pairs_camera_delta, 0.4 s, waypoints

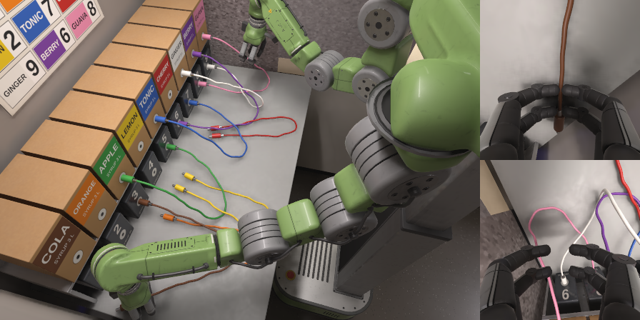R 44 -385 1130, -9 50 86, -45 75 -48, 24, tips 18 -20 131, 18 20 131, -18 20 131, -18 -20 131. L -258 374 800, -2 63 78, 40 72 -57, 2, tips 18 9 132, 18 -8 131, -18 -12 131, -18 12 131. Base. Camera 1721, -4 -56 -83

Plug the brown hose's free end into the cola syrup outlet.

R: position x=+0 y=+0 z=+0 grip=+1 index index_x=+0 index_y=+0 index_z=+0 middle middle_x=+0 middle_y=+0 middle_z=+0 ring ring_x=+0 ring_y=+0 ring_z=+0 | L: position x=+0 y=+2 z=+1 rotation rx=-0.1 ry=+0.0 rz=+0.0 grip=-1 thumb thumb_x=+0 thumb_y=-20 thumb_z=-16 index index_x=+0 index_y=+29 index_z=-25 middle middle_x=+0 middle_y=+29 middle_z=-23 ring ring_x=+0 ring_y=-28 ring_z=-22 | base forward=+0 left=+0 turn_left=+0.0
